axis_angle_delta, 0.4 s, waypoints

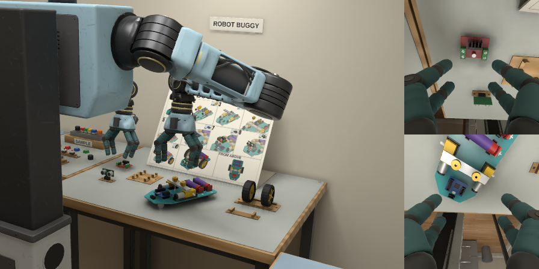R 334 -141 133, -15 -1 -99, 6 -100 1, 80, tips 19 -48 131, 19 48 131, -19 48 131, -19 -48 131. L 495 175 59, -19 -1 -98, 6 -100 0, 53, tips 19 35 131, 19 -34 131, -19 -34 131, -19 33 131. Base. Camera -739 -737 534, 87 42 -25, 45 -89 4

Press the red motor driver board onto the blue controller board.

right position: 5.7 -9.5 0.7; rotation: 0.05 -0.09 0.99 47.5; gripper: 8.0; thumb: 0.0 -0.1 0.0; index: 0.0 0.0 0.0; middle: 0.0 0.0 0.0; ring: 0.0 0.0 0.0
left position: 0.3 -0.4 -0.7; rotation: -0.02 -0.21 -0.98 3.8; gripper: 5.8; thumb: 0.0 0.2 0.0; index: 0.0 -0.3 0.0; middle: 0.0 -0.3 0.0; ring: 0.0 0.4 0.0
base: 0.0 0.0 0.0
